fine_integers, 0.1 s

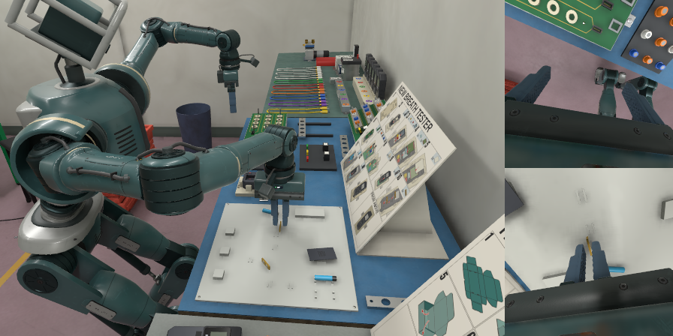R 486 -178 28, 0 0 -100, -98 22 0, 12. L 387 343 145, 0 0 -100, 0 -100 0, 110. Base. Camera 403 -881 567, 3 87 -49, 100 -6 -5
48642,-17806,2836,-19639,24492,4,1154,38745,34275,14522,-31415,-20,-10,11000,0,0,0

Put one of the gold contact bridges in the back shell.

48584,-17591,2136,-19644,24485,10,1154,38744,34274,14512,-31416,-21,-8,11000,22,13,2
